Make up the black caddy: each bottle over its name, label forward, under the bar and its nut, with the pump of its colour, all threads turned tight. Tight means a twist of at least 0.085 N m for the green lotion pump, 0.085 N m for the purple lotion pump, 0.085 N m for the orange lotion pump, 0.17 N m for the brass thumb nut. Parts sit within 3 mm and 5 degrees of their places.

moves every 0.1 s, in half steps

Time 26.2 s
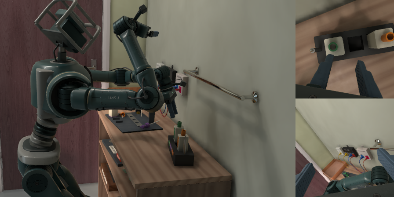C514 R499523642537508592587531462110e506579556 L538626673533594499473508404040e469593723

L458504600507466501500
L458504600507466501500
L458504600507466498500
L459504602507466498500
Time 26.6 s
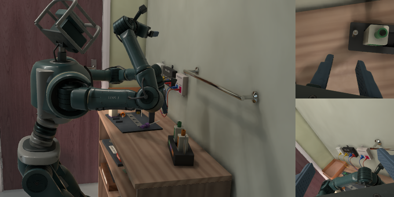C514 R499523642537508592587531462110e506579556 L529627695533594512499514401040e460593737

L458504600508466500500
L458504597507466501500
L458504600507466501500
L458502600507466498500
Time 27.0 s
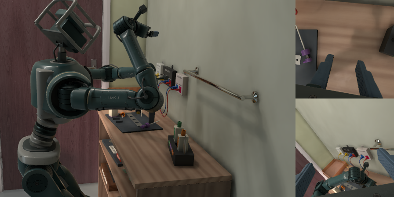C514 R499523642537508592587531462110e506579556 L519628717528593525524519405040e449594748

L456502599507466498500
L456504599507466498500
L456504599508464500500
L456504599508464500500
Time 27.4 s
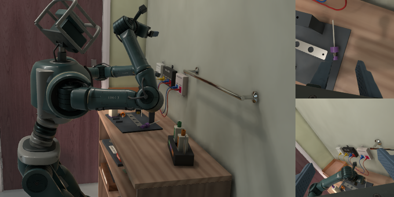C514 R499523642537508592587531462110e506579556 L509628739521591537549523416040e436593756

L456502599507466498500
L456502599507466498500
L456502599507466498500
L458502595506468500500
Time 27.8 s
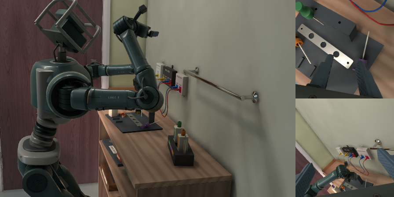C514 R499523642537508592587531462110e506579556 L499629760511588545569526432040e425593761

L460502586506470500500
L465502575506472500500
L473502557506480500500
L480502542506486500500
